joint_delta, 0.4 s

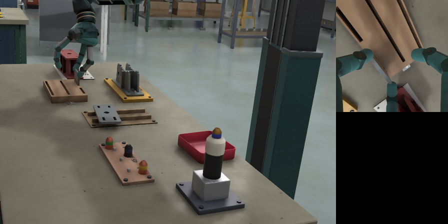R joints 19 40 43 27 -104 24, 582 -93 73, 32 7 -94, 65 -74 17, 68, tips 0 -41 153, 36 21 152, -37 21 153. Torso joints 824. Base. Camera 538 1389 461, -18 -93 -33, -98 16 8

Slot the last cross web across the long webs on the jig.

R500507475498516492485t500507499i488493499m507496499 B500500500
